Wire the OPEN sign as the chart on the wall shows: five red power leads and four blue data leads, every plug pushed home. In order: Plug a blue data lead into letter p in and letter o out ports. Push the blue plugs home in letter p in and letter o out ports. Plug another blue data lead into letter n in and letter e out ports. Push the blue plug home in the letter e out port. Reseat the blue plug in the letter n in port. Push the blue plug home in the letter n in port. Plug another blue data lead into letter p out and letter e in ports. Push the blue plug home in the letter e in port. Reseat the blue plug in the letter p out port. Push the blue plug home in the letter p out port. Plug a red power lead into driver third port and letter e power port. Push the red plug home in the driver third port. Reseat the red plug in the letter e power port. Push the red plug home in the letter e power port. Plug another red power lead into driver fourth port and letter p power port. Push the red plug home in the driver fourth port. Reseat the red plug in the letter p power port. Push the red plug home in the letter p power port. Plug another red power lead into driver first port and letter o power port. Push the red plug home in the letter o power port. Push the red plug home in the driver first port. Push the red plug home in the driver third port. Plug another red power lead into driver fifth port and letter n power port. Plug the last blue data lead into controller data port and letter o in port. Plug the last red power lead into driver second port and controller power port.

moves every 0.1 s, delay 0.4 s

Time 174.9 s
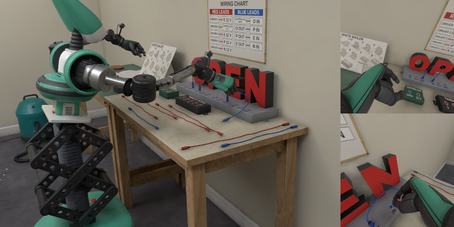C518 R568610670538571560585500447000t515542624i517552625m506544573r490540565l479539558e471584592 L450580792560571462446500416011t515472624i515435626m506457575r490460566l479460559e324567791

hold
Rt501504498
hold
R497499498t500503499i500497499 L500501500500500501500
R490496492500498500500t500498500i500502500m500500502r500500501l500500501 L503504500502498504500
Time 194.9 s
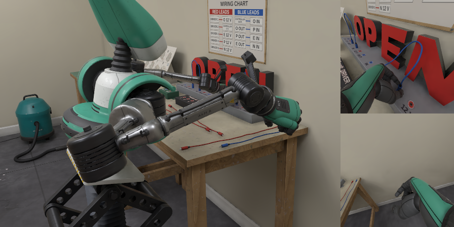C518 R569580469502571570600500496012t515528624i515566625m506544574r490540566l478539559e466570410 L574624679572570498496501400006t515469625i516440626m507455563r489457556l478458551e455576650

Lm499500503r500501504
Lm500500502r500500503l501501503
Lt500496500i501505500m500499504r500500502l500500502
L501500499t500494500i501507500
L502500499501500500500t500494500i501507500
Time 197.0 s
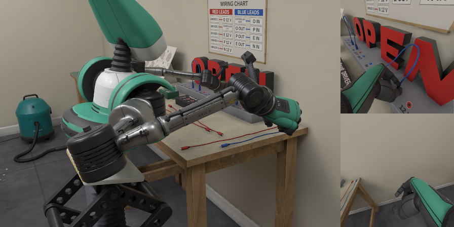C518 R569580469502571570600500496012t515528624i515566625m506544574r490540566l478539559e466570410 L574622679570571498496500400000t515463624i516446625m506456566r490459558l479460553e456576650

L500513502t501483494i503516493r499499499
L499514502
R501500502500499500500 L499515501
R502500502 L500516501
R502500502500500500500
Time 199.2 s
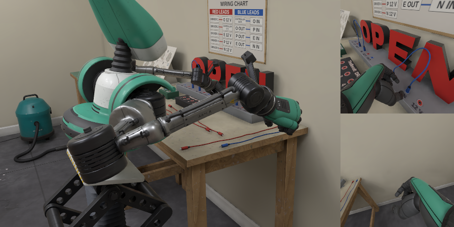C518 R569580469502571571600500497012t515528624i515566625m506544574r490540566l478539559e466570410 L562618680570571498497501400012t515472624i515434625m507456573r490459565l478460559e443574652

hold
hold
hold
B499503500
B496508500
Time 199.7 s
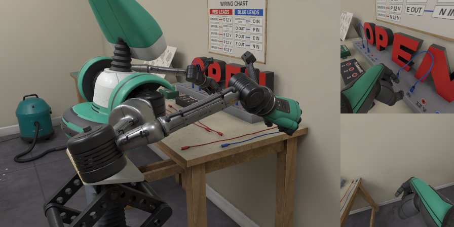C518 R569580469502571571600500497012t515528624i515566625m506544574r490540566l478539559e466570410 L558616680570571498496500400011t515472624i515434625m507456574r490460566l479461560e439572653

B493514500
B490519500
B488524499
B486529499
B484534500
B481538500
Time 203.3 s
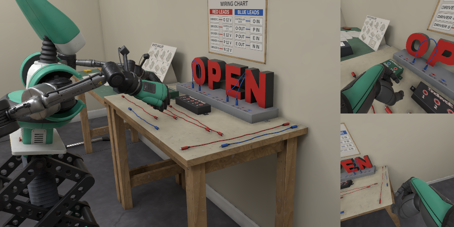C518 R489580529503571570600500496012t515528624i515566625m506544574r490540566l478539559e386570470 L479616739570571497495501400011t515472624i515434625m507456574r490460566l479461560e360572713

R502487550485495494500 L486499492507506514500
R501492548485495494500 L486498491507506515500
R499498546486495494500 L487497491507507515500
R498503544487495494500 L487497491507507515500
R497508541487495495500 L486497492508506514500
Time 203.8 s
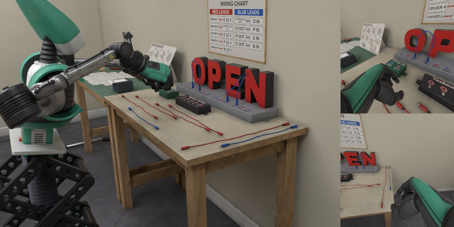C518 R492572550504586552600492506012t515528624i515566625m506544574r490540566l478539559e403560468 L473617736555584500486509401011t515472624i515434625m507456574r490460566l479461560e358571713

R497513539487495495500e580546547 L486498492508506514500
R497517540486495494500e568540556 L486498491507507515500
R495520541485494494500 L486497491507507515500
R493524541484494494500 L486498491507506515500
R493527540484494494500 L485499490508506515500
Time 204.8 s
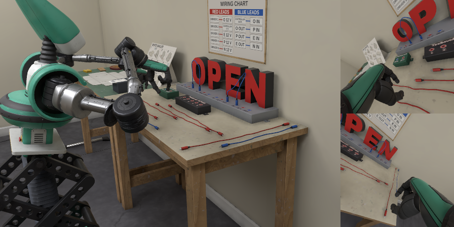C518 R489586594517598501593483533012t515528624i515566625m506544574r490540566l478539559e469581507 L455615727505598520455520413011t515472624i515434625m507456574r490460566l479461560e357567713

R489533539485494495500e505476552 L484506490507506515500
R488533539485494495500e500474555 L485507490507507515500
R486533538486494494500e494476558 L484511490507507515500
R485535537486494495500e489483559 L484515490507506515500
R485537535486494495500e484492559 L485519490507506514500
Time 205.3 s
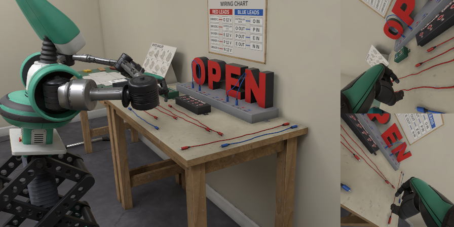C518 R486604614530592474587485547012t515528624i515566625m506544574r490540566l478539559e478572532 L446617722481592535439517422011t515472624i515434625m507456574r490460566l479461560e359565713

R485538531487495495500e482506554 L486524491507506514500
R487533522490496496500e485513539 L490524494506505511500
R490527512493496498500 L494522496504503508500
R494517505496497499500 L497515497502502505500
R497509501498499499500 L498509498501501502500
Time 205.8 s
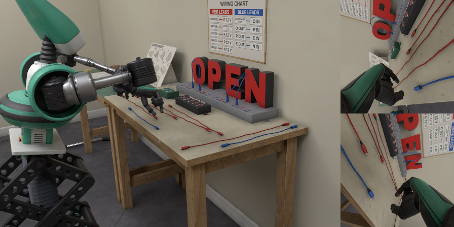C518 R479623633542577453580492559012t515528624i515566625m506544574r490540566l478539559e474562564 L437625718463578550427509433011t515472624i515434625m507456574r490460566l479461560e362565712

R498504500
L500501500500500500500
hold
hold
R501508498500501501500 L504506500500501500500
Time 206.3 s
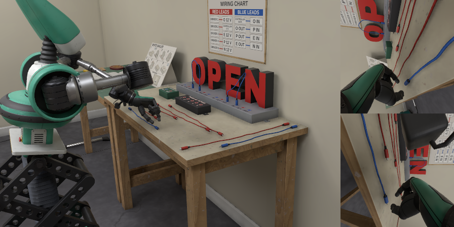C518 R476633638547570447578495563012t515528624i515566625m506544574r490540566l478539559e469568577 L434633716458571556423504436011t515472624i515434625m507456574r490460566l479461560e366568712

R502517497500502501500 L507513501500502500500
R501518498500502501500 L506515501500502500500
R500514500 L502513500
R499509500500501500500 L500509499500501500500
R499504500 L499504500
Rt502499501
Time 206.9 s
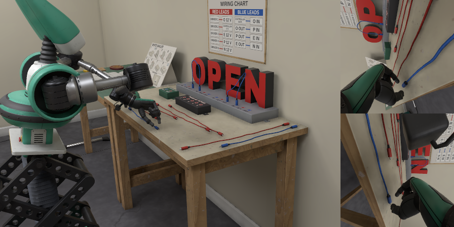C518 R476637637546571446579496562012t515528624i515566625m506544574r490540566l478539559e469570577 L436636716458571557422504438011t515472624i515434625m507456574r490460566l479461560e368569712

L499502501t502500500
Rt503498501
Lt502497500i500502500
Rt503501501i500497500 Lt503493499i501507499m500500498r500500498l500500498
Rt502504500i500495500 Lt503487497i502512497m500500497r500500497
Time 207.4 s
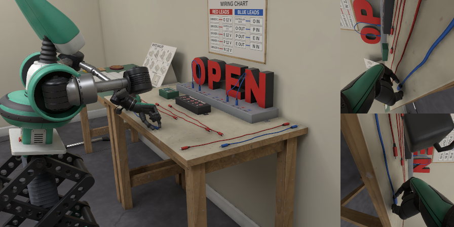C518 R476641637545571446580496560011t513530624i515566625m506544574r490540566l478539559e468573578 L437640716459571558421504439011t513472624i515434625m507456574r490460566l479461560e369571712

Lt503486496i502513496m500500497l501500497
Rt503506500i501494500 Lt502489497i501511497m500500497r500500497
Ri501493500 Lm500500497r500500497l501500498
Rt502505500i501493499 Lm500500497l500500498
Rt502506500i501491499 Lt502491498i502510497m500500497r500500497l500500498
Ri502491499 Lt502490497m500500497l500500498
Rt502502499i501495498 Li502511496m500500497r500499497l500499498
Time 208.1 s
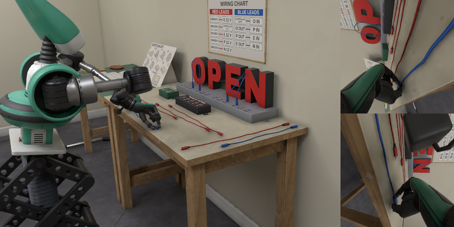C518 R476641638545571446580496561006t513532624i515563626m506544574r490540566l478539559e468573578 L437640717459571558421505439000t514463622i516441624m507456571r490460563l479461557e369571712

Rt502507497i502490496m500500499r500500499
Rt503512495i503485494m500500497r500500497l501501498 Lt502490497m500500497r500499498l500499498
Rt503515495i503483494
Ri503483494m500500497r500500497l501501497
Rm500500497r500500497 Lm500499499r500499499l500499499
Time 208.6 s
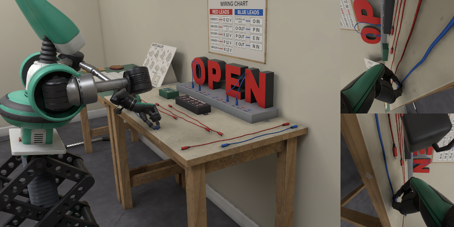C518 R476640638545571446580496560001t513536625i515560627m506544574r490540566l478539559e468573578 L437640717459571558421505439000t514463623i516441624m507456566r490460559l479460554e369571712

Rm500500497l500500498
Rm500500497r500500497l500500498
Lr499499499
Rm500500497r499500497l500501498
hold
Rm500500497r500501498l500501498
hold
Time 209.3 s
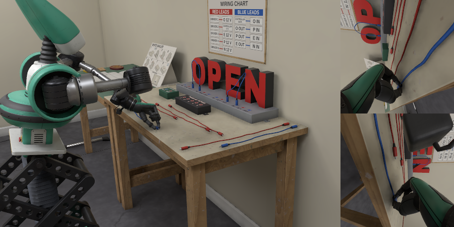C518 R476640638545571446580495560000t514538624i516559626m506544568r491540560l479540555e468573578 L437640717459571558421505439000t514463623i516441624m507455563r490458557l478458551e369571712

Rm500500497l500501498 L499501500
Rm500501498r499501499 L499499500
L499497500
Lt501492497i501509497r500499500
Rt502513496r500502499 L500498500t501496499i501505499
Lt500498499i500503499
Lm499500501r500500501l501501501
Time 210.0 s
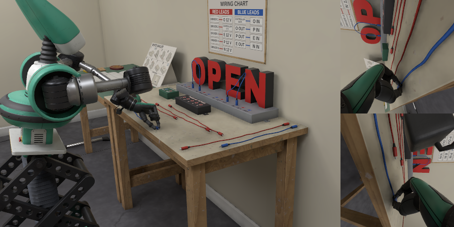C518 R476640638545571446580495560000t514538624i516559626m506545563r490541557l478542551e468573578 L436640717459571558421504439000t515463623i516441624m507455563r490458556l478458551e369571712

Lt500496499i500505499m499500502
hold
Li501505499
hold
Lt500495499
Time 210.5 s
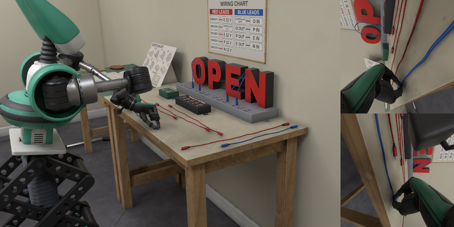C518 R476640638545571446580495560000t514538624i516559626m506545563r490543556l478542551e468573578 L436639717459571558421504439001t515464623i516441624m506455563r490457557l478459552e369570712

hold
hold
R504492499504501501500 L505490499498499497500
R510482500508502502500e507488487 L512479497495498494500
R518473501513504503500t502512496i502486495m500500499e510484480 L521473494492497490500
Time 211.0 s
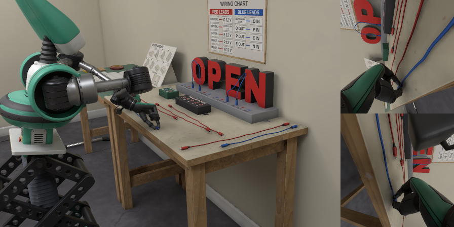C518 R476640638545571446580495560000t514538624i516559626m506545563r490543556l478542551e468573578 L436639717459571558421504439001t514464624i516441625m506455565r490457557l479459552e369570712

R523472501516506503500t501508497i501491497 L527472492490496488500
R526474501517506503500t501506498i501492498m500500501r500500501l500500501 L532475491490496487500e509491498
R529477502517506503500 L534478492490496486500e511491497
R529480502517505503500m500499502r500499501l501499501 L534480491489496486500
R528481502517505502500t502508498r500499501l501499501 L534481491489496486500
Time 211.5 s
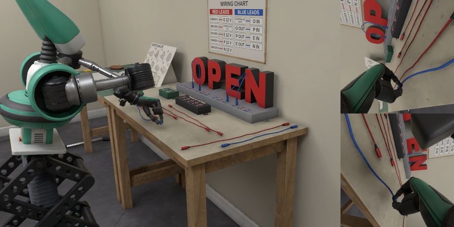C518 R482632638541579455582489556000t514537624i516558626m506545563r490543556l478542551e471569573 L443631714465580549424507435001t514464624i516441625m506455565r490457557l479459552e368568712

R528484501517506502500 L533484491489496486500
R529485502518506503500 L533485491490496486500
R528486502518506503500 L533487491490496487500
R528486502517506502500e503501482 L533488491489497487500
R527488502517506502500e503502483 L532488491489497486500
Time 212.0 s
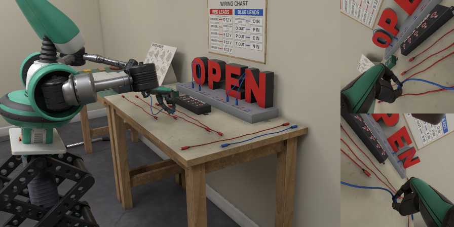C518 R497621640533592479588478541000t513536624i516558626m506544564r490542557l478541552e476566559 L462620709484594530432511428001t514464624i516441625m506455565r490457557l479459552e374565710

R527489502518505503500e502504484 L532489491490496486500t501493498i501508497m500500499e512499496
R527490502517505503500 L533490491490496486500t501495499i500506498r500500499l500499499
R527489502517506502500t502509497 L534489490490496486500t501494498i501507498
R527492502518506502500t502510497i501491497 L533493490489496486500t501492498i501508498
R528493503518506503500t502509497i501492497 L534493490489496486500t502490497i502509497
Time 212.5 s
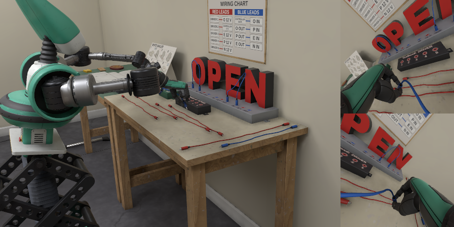C518 R512614642527596507593472522000t514536625i516558626m506544564r490542558l479541552e478567549 L481613703507599509440512421001t514464624i516441625m506455565r490457557l479459552e381565708

R528493504517506503500 L534494490490496486500t502489497i502511496m500500499
R528494505517506502500t501508498i501493498e500506497 L535495490490496486500t502488496i502513495
R528495505518506502500t502509497i502491497 L536496489489496486500t502487495i502514495e517506490
R528497506518505502500t502510497i502490497m500501499r500501499l500501499 L537498489489496486500r500499499e519507488
R527500507517505502500t502512496i502488496 L537500488490496486500t501486495e520510486
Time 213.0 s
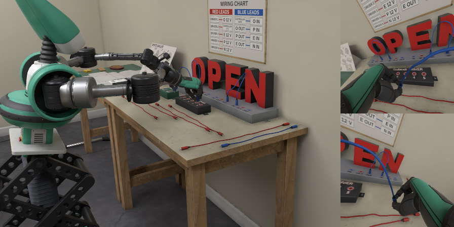C518 R527609645525590535596473502000t514536624i516558626m506544565r490542558l479541552e478571543 L501609696532594491449509415000t514463624i516442625m506455564r490458556l478458551e389567704

R525503509517506502500t502513496i502487496 L536504488490496487500e520513485
R519506510514505502500t502515495i502486495m500500499r500500499 L530507490492497489500e517512486
R512508509510503501500i502485495 L521508493495498491500
R506505506506502500500 L512505496497498494500
R502504503503502500500t503515495 L506504498498499497500
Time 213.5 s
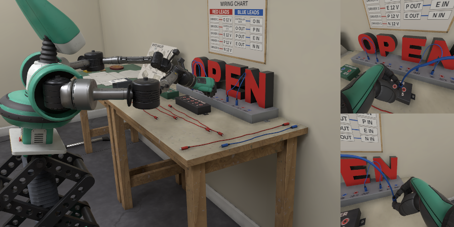C518 R542607649526576560597480484000t514536624i516558626m506545564r490543557l478542551e478576543 L522607690555580476457503410000t514463623i516442625m506455563r490457556l478458551e400571698

R501501502502501500500t503511496i501490496 L502501499t502489497i502512496
Rt502507498i500494498 Lt502494499i501507498
R499500500m500500501r500500501 Lt501495499i500506498
Ri501493498l500499501 Lm500500501r500500501
Rm500499502 Ll500501501
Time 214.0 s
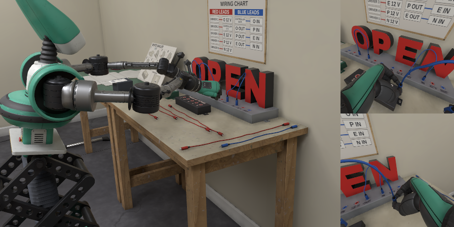C518 R548610653528567568596484477000t514536624i516558626m506545563r490543556l478542551e477581547 L531610687564571471460500408000t514463623i516442625m506455563r490457556l478458551e406576693

Lr500501501
hold
hold
hold
B502503500
B506510501
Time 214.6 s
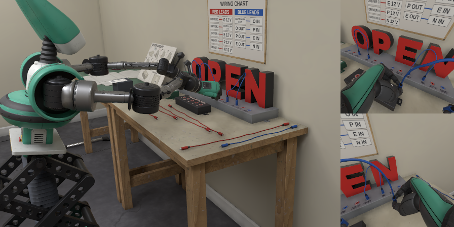C518 R548610653528567569596484477000t514536624i516558626m507544565r490543557l478541552e477581547 L531610687565571472460500408000t514464624i516442625m506455563r490457557l478459552e406576693

L500500502 B513520502
B519529503
L500502505 B524537503
B528543503
B530546504
B530546504
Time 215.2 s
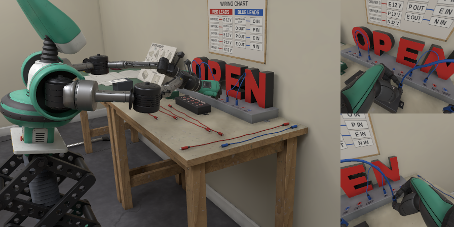C518 R548609658528567569596484477000t514536624i516558626m507544565r490543557l478541552e478581553 L531609691565571472460501408000t514464624i516442625m506455563r490458557l478459552e406576698

B528543504
B525539503
B520531503
B514522502
B508512501
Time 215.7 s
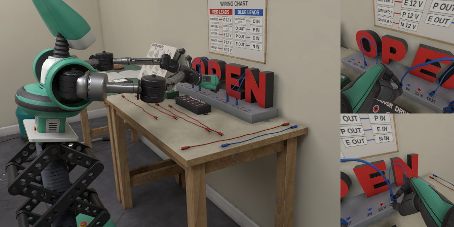C518 R550610689527567569596484478000t514536624i516558626m507544565r490543557l478541552e481581582 L533610722565571473461500408000t514464624i516442625m506455563r490458557l478459552e407576726

hold
hold
hold
hold
hold
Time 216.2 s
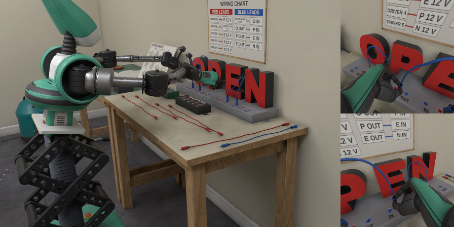C518 R551610708526567569596484479000t514536624i516558626m507544565r490543557l478541552e483581600 L533610742565571473462499407000t514464624i516442625m506455563r490458557l478459552e408576744

hold
hold
hold
hold
R500500501 L501501500
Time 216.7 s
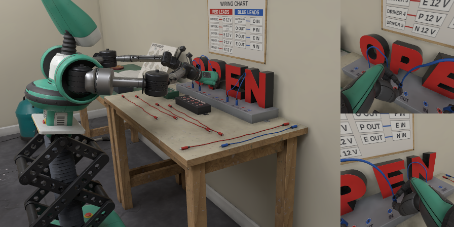C518 R551610708526567569596484479000t514536624i516558626m507544565r490543557l478541552e483581600 L533610741565571473462500407000t514464624i516442625m506455563r490458557l478459552e408576744

R502505508499500503500 L509505497498500502500
R505510515497501505500 L517510494496500504500
R507517518497501506500t501509498 L522517493496500505500t500493498i501507498m500500501
R506522517497501507500t502510497i502490497m500501499 L522522494496500505500t500492497i502508497
R504520511t502511496i502489496r499500499l501501499 L514520496497500503500t500490497i502510497m500500499r500499499l501499499
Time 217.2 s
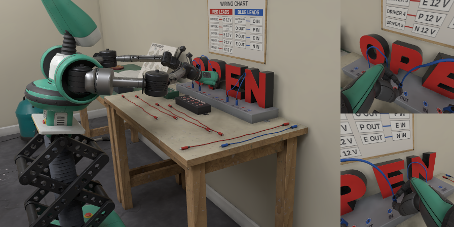C518 R551610708526567569596484479000t514536624i516558626m507544565r490543557l478541552e483581600 L533610741565571473462500407000t514464624i516442625m506455563r490458557l478459552e408576743

R501514505499500502500t502512496i502487496m500501498 L506515498t501489496i502512496
R499508501t501511496i501489496 L501508500t501491497i501510497l500499499
R499504500t501507498i501493498 L500503499500500500500t501495498i501506498
Rm500499501l500500501 Lm500500501l500500501
Rr500500501l500499501 Li501506498r500500501
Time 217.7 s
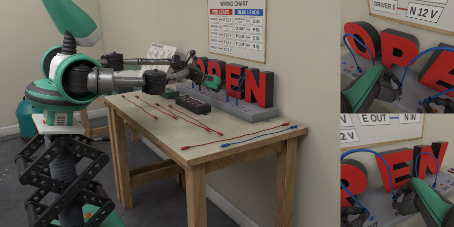C518 R554619716520572566597493479000t514537624i516558626m507545564r490543557l478541552e480583614 L543620737559574467462490408000t514463624i517442625m506455564r490458557l478459552e419580730

Ll501501501
R500499500
hold
hold
R501500501498501501500 L500501501501500502500
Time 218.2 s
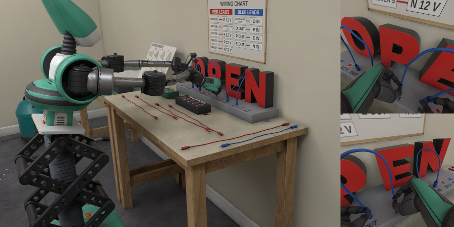C518 R554622716519573566598494479000t514536624i516558626m507544564r489543557l478542552e479584615 L544622737559574467462490408000t514464624i517442625m506455563r490457556l478458551e420581729

R502502501497501503500 L500502501501500504500
R501503501 L500503500
R500504500 L500503500
R499504500 L500503500
R499503500 L500502500
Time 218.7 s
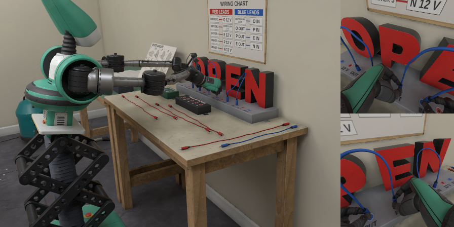C518 R554622716518574564597495478000t514536624i516558626m507544564r490542557l478541552e479584616 L543623738557575468462490408000t514464624i517442625m506455564r490457557l479459552e420581728

hold
R500502500t502509498m500500501 L500501500
Rt502510497i501491497
Rt501511496i501489496m500500499r500500499l500501499 L500501500
Rt501512496i502488496m500501498
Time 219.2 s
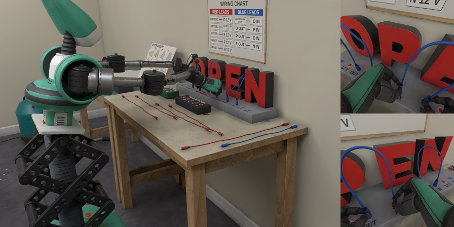C518 R554624716518575564597496478000t514536624i516558626m507544564r490542557l478541552e478585618 L543624738556576468462489408000t514463623i517442625m506455564r490457557l479459552e421581726

Rt501514495i502486495r500501499
Rt502515495i503485495r500501499 Lt502494499m500500501
Lt502492498i501508497
Lt502491498m500500499r499500499
R499503500 L500502500t501495498i500505498m500500499
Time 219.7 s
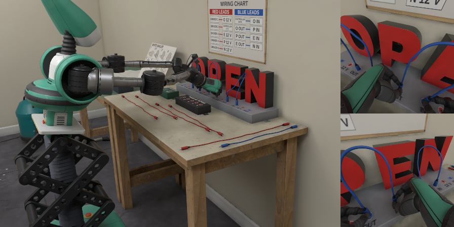C518 R554624716518575564597496478000t514537624i516558626m507545563r490542557l478542551e478585618 L543624738556576468462489408000t514463623i517442625m506455564r490457557l479459552e421581726

R499504500 L499503500
R500506499 L499505500t500494498i500506498
R500507500 L501505500t500497500i500502500
R500506500 Li500501500m500500501
Lt500499500
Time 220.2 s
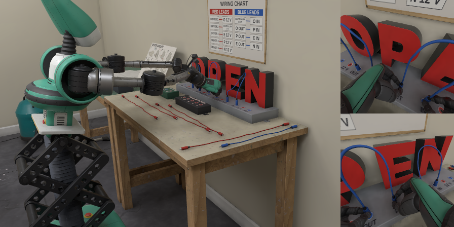C518 R554624716518575564597496478000t515537624i517558626m507545563r490543556l478542551e478585618 L543625738556576468462489408000t515462624i516443624m506455563r490457557l478459552e421581726

Lt500498499i500503499r500500501
L500500500
Lt500504502i499495502m500501503r500501503l500501502
Lt500501502i500500502m500501510r500503509l500502508
Lt500499501
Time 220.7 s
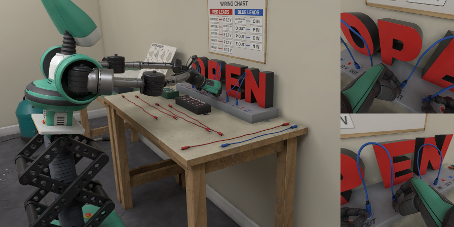C518 R554625716518575564597496478000t515537624i517558626m507545563r490543556l478542551e478585617 L543626738556576468462489408000t515459623i516446624m506456564r489457557l478459552e421582726

Lt500496500i501506500l501501505
L501500501t500497499i500504499
Lt501492497i502510496m500500499r500499499l501500499
Lt501485495i503517494m500500497r500500497l501500497
Lt500491498i501507498
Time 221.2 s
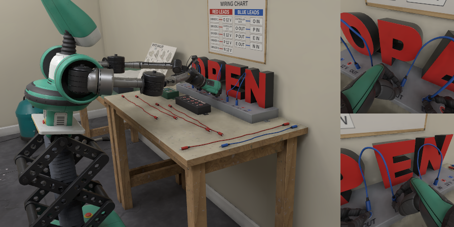C518 R554625716518575564597496478000t515537624i517558626m507545563r490543556l478542551e478585617 L543626738556576468462489408000t515459624i516445626m506457573r490460566l478461559e421582726

R500500500500500500500 Lt500497500i499500500m500500497r500500497l500500497
Lt500497499i499500500m500500499l500499499
Lt501495498i501503499r500499500l500499500
Lr500499500
Lt501495498i501505498
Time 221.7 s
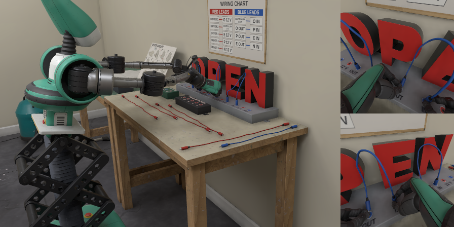C518 R554625716518575564597496478000t515537624i517558626m507545563r490543556l478542551e478585617 L543626738556576468462489408000t514459625i517449625m506457571r490460563l479461557e421582726

Lm500500499r500500499l500500499
R500501500 Lr500500498
R500503501 Lm500500498
R500504501499499501500 L499500499
hold
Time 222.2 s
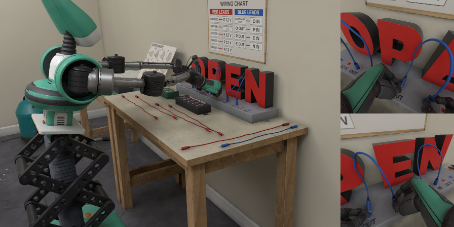C518 R554625716518575564597496478000t515537624i517558626m507545563r490543556l478542551e478585617 L543626738556576468462489408000t515458624i517447626m506457570r490459563l479460557e421582726

L500501500l501500499
R500504501 Li501504499
hold
Lr500499500
Lt500497498
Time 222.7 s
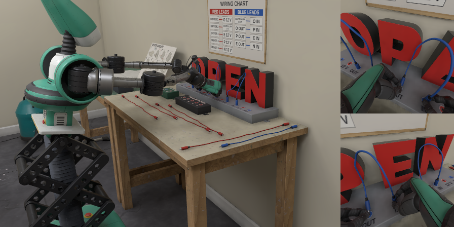C518 R554625716517575564598496479000t515537624i517558626m507545563r490543556l478542551e478585618 L543626737556576468462489408000t515458624i517447626m506457568r490459561l478460555e421582726

hold
hold
hold
Rt503514495
Rt503512497i501488496
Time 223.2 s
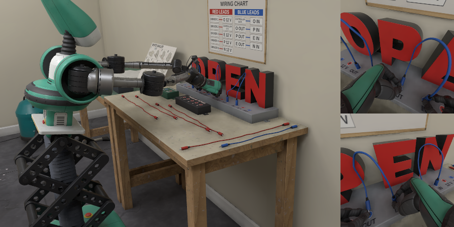C518 R554625716517575564598496479000t515537624i517558626m507545563r490543556l478542551e478585618 L543626737556576468462489408000t515459624i517447626m506457568r490459561l479460555e421582726

R500502501t501504499i500495499 Lt501500500i500500499m500500501r500500501l500500501
R500501501t499500500i500501500 L500500500t500507501i499493501m500500504r500501503l500500503
R500500501t499499500i500501500 Lt500512500i499487500m500500506r500501505l500501504
Rt499498500i500502500 Lt500511500i498488500r500501503l500501504
R500497501502500500500t500498500i500502500 L500496500502500497500t500507500i498491499r500500502l500500502
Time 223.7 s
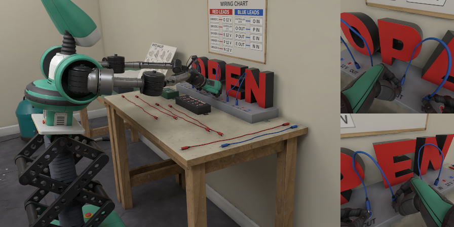C518 R554625716517575564598496479000t516537624i517558626m507545563r490543556l478542551e478585618 L543626737556576468462489408000t515459623i517448626m506457568r490459561l479460555e421582726

R500493500503500501500t500495499i499505499m500500501r500499501l500500501 L500492499503500494500i499497500r500500501
R501490500504500502500t500496500i499503499m500499505r500498503l501498503 L500490499504500493500
R501489500504500501500m500500506r500497504l501497504 L499490499504500493500t500499500
R501493499503500501500i499500500m500500506r500498506l501499504 L500493499502500495500
R500497500m499501504r500500504l500500503 L500497500501500497500
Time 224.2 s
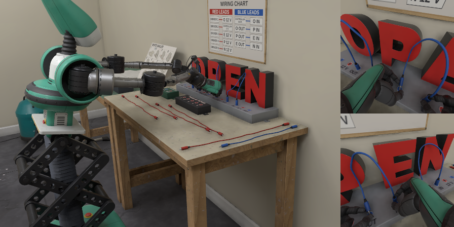C518 R554625717516574565598497479005t515534625i517561626m507545563r490543556l478542551e478585618 L543625738559575470462492408010t515471624i515435625m506456574r490460565l478461559e420582728

R499499500501500500500r500500504l500500503 L500499499
Rm500500502
Rr500500502
Rr500500502l501500501
Rm500500501l501500501
